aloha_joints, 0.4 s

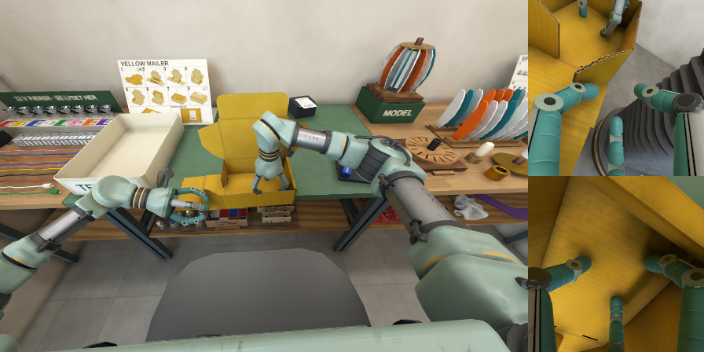R joints 77 18 -79 93 -143 120 30, 499 -42 836, 1 0 -100, -100 -5 -1, 67, tips 0 -42 146, 39 24 145, -32 19 145. L joints 29 59 -38 109 -78 69 -119, 410 169 857, 3 -91 -42, -51 -38 77, 50, tips 0 33 147, 28 -16 147, -29 -16 147. Torso joints 296. Base. Camera 100 -3 1330, 67 -4 -74, -6 -100 0
[0.504, 1.030, -0.666, 1.895, -1.365, 1.202, -2.082, 0.35, 0.000, 0.033, 0.147, 0.028, -0.016, 0.147, -0.029, -0.016, 0.147, 1.344, 0.307, -1.387, 1.622, -2.504, 2.090, 0.516, 0.47, 0.000, -0.042, 0.146, 0.039, 0.024, 0.145, -0.032, 0.019, 0.145, 0.296, 0.000, 0.000, 0.000]

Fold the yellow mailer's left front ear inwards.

[0.578, 0.919, -0.736, 1.926, -1.487, 1.142, -1.907, 0.36, 0.000, 0.033, 0.146, 0.029, -0.016, 0.147, -0.029, -0.017, 0.147, 1.313, 0.308, -1.392, 1.610, -2.509, 2.063, 0.509, 0.49, 0.000, -0.043, 0.147, 0.037, 0.021, 0.146, -0.037, 0.021, 0.146, 0.295, 0.000, 0.000, 0.000]
